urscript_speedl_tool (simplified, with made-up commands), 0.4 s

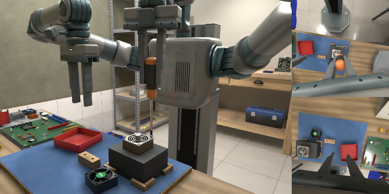R -195 156 626, 0 100 0, -77 0 64, 50. L 15 75 520, 0 100 0, 93 0 -37, 29. Base. Camera 340, 0 23 97, 100 0 0

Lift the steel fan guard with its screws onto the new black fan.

right: speedl(in_tool([0.000, 0.000, 0.000, 0.00, 0.00, 0.00]), a=5)
right: rq_move(155)
left: speedl(in_tool([0.000, 0.002, 0.000, 0.01, 0.01, -2.22]), a=5)
left: rq_move(255)
set_base([0.000, 0.000, 0.000])
